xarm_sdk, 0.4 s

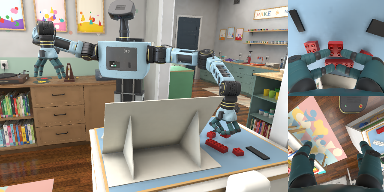R 426 -279 273, 0 0 -100, 0 100 0, 112, tips 19 -66 131, 19 66 131, -19 66 131, -19 -66 131. L 442 575 49, 0 0 -100, 73 69 0, 20, tips 19 17 109, 19 -19 110, -19 -9 105, -19 8 105. Base. Camera 1323 350 460, -95 -16 -27, -17 98 3
right.set_servo_cartesian([426.3, -278.9, 273.4, -179.9, -0.1, 180.0])
right.set_gripper_position(850)
right.move_thumb(18.6, -65.9, 131.2)
right.move_index(18.6, 65.7, 131.2)
right.move_middle(-18.6, 65.7, 131.2)
right.move_ring(-18.6, -65.7, 131.2)
left.set_servo_cartesian([442.4, 575.0, 49.5, 179.9, 0.0, 133.5])
left.set_gripper_position(149)
left.move_thumb(18.6, 16.9, 109.3)
left.move_index(18.6, -19.0, 110.0)
left.move_middle(-18.6, -9.4, 105.5)
left.move_ring(-18.6, 8.3, 105.4)
base.move(0.0, 0.0, 0.0)

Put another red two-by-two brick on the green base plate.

right.set_servo_cartesian([425.8, -279.1, 273.6, -180.0, -0.1, 180.0])
left.set_servo_cartesian([416.0, 492.8, 67.1, 180.0, 0.0, 128.5])
left.set_gripper_position(38)
left.move_thumb(18.6, 11.0, 106.1)
left.move_index(18.6, -9.0, 104.5)
left.move_middle(-18.6, -9.2, 105.3)
left.move_ring(-18.6, 8.1, 105.5)
